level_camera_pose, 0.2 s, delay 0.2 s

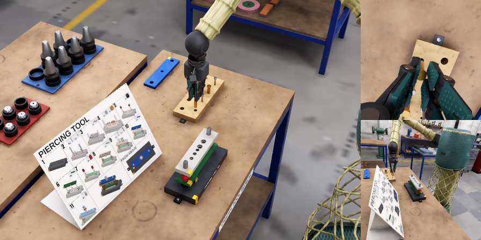R 58 1272 1505, 0 100 0, -88 0 47, 13. Base. Camera 1387, 0 68 73, 100 0 0
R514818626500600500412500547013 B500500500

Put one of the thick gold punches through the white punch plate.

R516800607501600500412500547000
